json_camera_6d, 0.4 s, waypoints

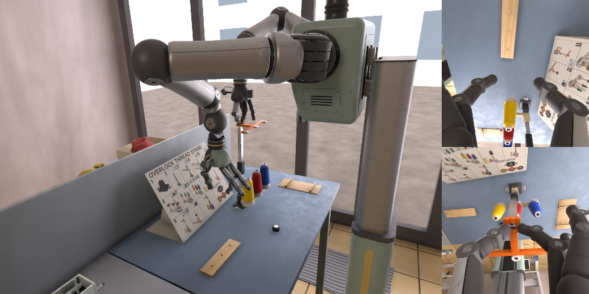R 84 -112 1216, 3 94 33, 54 -29 79, 9, tips 0 -16 143, 23 78 145, 0 11 144, -23 78 145. L -6 139 988, 5 95 32, -85 -13 50, 54, tips 0 37 145, 23 -102 129, 0 -35 147, -23 -103 129. Base. Camera 701, -5 -94 -33
{"right": {"position": [0.084, -0.112, 1.216], "rotation": [-0.839, -0.154, 0.521, 0.543, -0.289, 0.789], "gripper": 0.009, "thumb": [0.000, -0.016, 0.143], "index": [0.023, 0.078, 0.145], "middle": [0.000, 0.011, 0.144], "ring": [-0.023, 0.078, 0.145]}, "left": {"position": [-0.006, 0.139, 0.988], "rotation": [-0.517, 0.300, -0.802, -0.855, -0.127, 0.503], "gripper": 0.054, "thumb": [0.000, 0.037, 0.145], "index": [0.023, -0.102, 0.129], "middle": [0.000, -0.035, 0.147], "ring": [-0.023, -0.103, 0.129]}, "base": [0.000, 0.000, 0.000]}

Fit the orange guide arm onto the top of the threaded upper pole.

{"right": {"position": [0.084, -0.109, 1.217], "rotation": [-0.839, -0.154, 0.522, 0.543, -0.290, 0.788], "gripper": 0.000, "thumb": [0.000, 0.004, 0.133], "index": [0.023, 0.078, 0.145], "middle": [0.000, -0.017, 0.127], "ring": [-0.023, 0.078, 0.145]}, "left": {"position": [-0.006, 0.139, 0.988], "rotation": [-0.517, 0.299, -0.802, -0.855, -0.128, 0.503], "gripper": 0.054, "thumb": [0.000, 0.037, 0.145], "index": [0.023, -0.103, 0.130], "middle": [0.000, -0.035, 0.147], "ring": [-0.023, -0.103, 0.129]}, "base": [0.000, 0.000, 0.000]}
